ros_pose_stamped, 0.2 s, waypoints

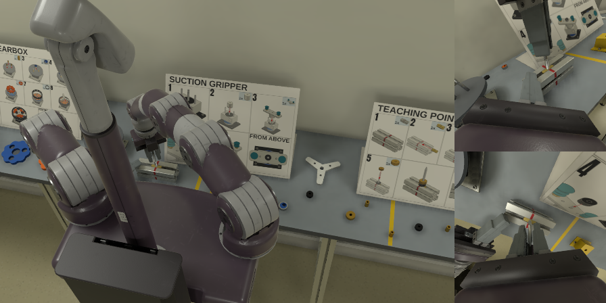R 418 199 101, 0 -1 -100, 57 -82 1, 16. L 398 259 63, 85 -49 -20, -53 -71 -47, 0. Base. Camera -501 -326 1417, 59 18 -79, 24 -97 -5
right_pose: {position: {x: 0.4176, y: 0.1988, z: 0.1005}, orientation: {x: 0.954, y: 0.300, z: 0.000, w: 0.006}}
right_gripper: {position: 0.0163}
left_pose: {position: {x: 0.3982, y: 0.2587, z: 0.0625}, orientation: {x: 0.677, y: -0.380, z: 0.631, w: 0.009}}
left_gripper: {position: 0.0000}
base: {forward: 0.0000, left: 0.0000, turn_left: 0.000}

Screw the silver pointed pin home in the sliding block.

right_pose: {position: {x: 0.4180, y: 0.1993, z: 0.0996}, orientation: {x: 0.956, y: 0.293, z: 0.000, w: 0.005}}
right_gripper: {position: 0.0003}
left_pose: {position: {x: 0.3990, y: 0.2581, z: 0.0562}, orientation: {x: 0.684, y: -0.383, z: 0.620, w: 0.009}}
base: {forward: -0.0001, left: 0.0004, turn_left: 0.000}
